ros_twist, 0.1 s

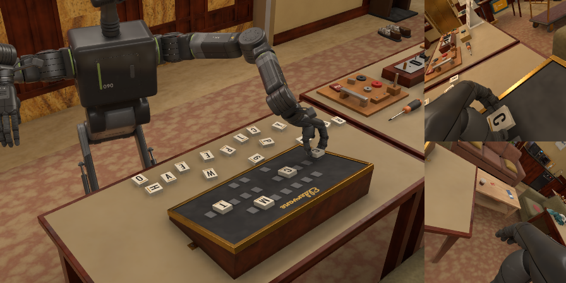R 368 -359 216, -1 0 -100, 99 -15 -1, 96, tips 15 -12 123, 21 106 124, 4 106 125, -13 107 122, -28 104 102. L 617 507 96, 24 8 -97, 27 -96 -2, 30, tips 15 -21 124, 24 -66 126, 7 -66 126, -10 -43 56, -22 -42 51. Base. Camera 1721 -274 996, -78 30 -55, 36 93 0

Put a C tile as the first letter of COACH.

right_twist: {linear: {x: 0.000, y: 0.000, z: 0.000}, angular: {x: 0.00, y: 0.00, z: 0.00}}
right_gripper: {position: 0.096}
right_thumb: {thumb_x: 0.000, thumb_y: 0.000, thumb_z: 0.000}
right_index: {index_x: 0.000, index_y: 0.000, index_z: 0.000}
right_middle: {middle_x: 0.000, middle_y: 0.000, middle_z: 0.000}
right_ring: {ring_x: 0.000, ring_y: 0.000, ring_z: 0.000}
right_little: {little_x: 0.000, little_y: 0.000, little_z: 0.000}
left_twist: {linear: {x: 0.004, y: 0.002, z: -0.039}, angular: {x: -0.01, y: -0.03, z: 0.04}}
left_gripper: {position: 0.015}
left_thumb: {thumb_x: 0.000, thumb_y: 0.000, thumb_z: 0.000}
left_index: {index_x: 0.000, index_y: 0.000, index_z: 0.000}
left_middle: {middle_x: 0.000, middle_y: 0.000, middle_z: 0.000}
left_ring: {ring_x: 0.000, ring_y: 0.000, ring_z: 0.000}
left_little: {little_x: 0.000, little_y: 0.000, little_z: 0.000}
cmd_vel: {linear: {x: 0.000, y: 0.000}, angular: {z: 0.00}}
